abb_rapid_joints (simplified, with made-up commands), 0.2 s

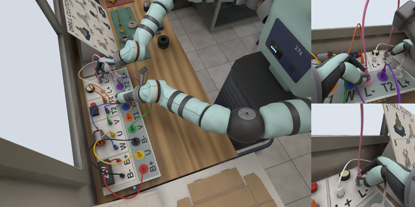R joints 85 51 -86 74 43 -58 159, 752 -243 65, 59 34 -73, 58 -81 9, 1, tips 14 30 105, 14 49 106, 6 38 54. L joints 98 17 -93 55 63 -34 122, 679 -132 65, 10 -66 -75, -98 -18 3, 2, tips 12 -29 104, 13 -49 106, 5 -38 54. Torso joints 183. Base. Camera 649 290 746, -11 -44 -89, -95 30 -3
T_ROB_R: MoveAbsJ [85.5,51.5,-86.5,73.5,43.1,-58.5,158.6], v10, fine, tool0;
T_ROB_R: g_MoveTo 0.7;
T_ROB_R: Set_thumb [14.0,30.2,104.8];
T_ROB_R: Set_index [13.8,49.4,106.4];
T_ROB_R: Set_middle [5.5,37.5,54.1];
T_ROB_L: MoveAbsJ [98.3,16.7,-92.7,55.4,63.0,-34.4,122.4], v10, fine, tool0;
T_ROB_L: g_MoveTo 1.9;
T_ROB_L: Set_thumb [12.2,-28.6,104.3];
T_ROB_L: Set_index [13.3,-48.6,105.5];
T_ROB_L: Set_middle [5.5,-37.6,53.9];
Set_torso [182.8];
Set_base [0.0,0.0,0.0];

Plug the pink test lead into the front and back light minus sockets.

T_ROB_R: MoveAbsJ [85.4,51.2,-86.6,72.9,43.2,-58.1,158.4], v20, fine, tool0;
T_ROB_R: g_MoveTo 0.0;
T_ROB_R: Set_thumb [14.0,45.2,99.8];
T_ROB_R: Set_index [15.8,33.4,100.4];
T_ROB_R: Set_middle [5.5,37.5,53.0];
T_ROB_L: MoveAbsJ [98.2,16.4,-92.8,54.9,63.3,-34.3,122.0], v10, fine, tool0;
T_ROB_L: g_MoveTo 0.0;
T_ROB_L: Set_thumb [13.2,-39.6,101.3];
T_ROB_L: Set_index [15.3,-36.6,101.5];
T_ROB_L: Set_middle [5.5,-37.6,52.9];
